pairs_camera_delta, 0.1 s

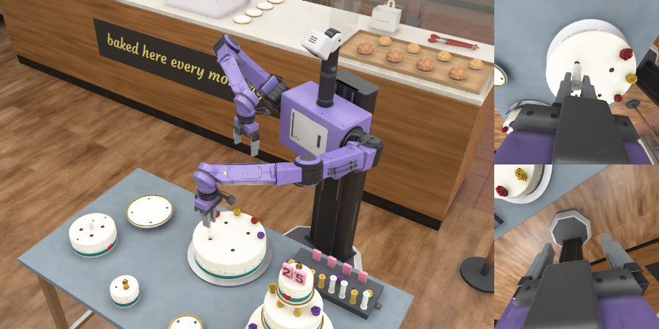R -4 -71 2025, -1 79 62, -63 -48 61, 94. L -134 200 1837, -1 79 62, 55 -51 66, 22. Base. Camera 2202, 1 -79 -62

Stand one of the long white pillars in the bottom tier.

R: position x=+0 y=+0 z=+0 | L: position x=+0 y=+14 z=+11 rotation rx=+0.0 ry=+0.0 rz=+0.1 grip=-22 | base forward=+0 left=+0 turn_left=+0.0
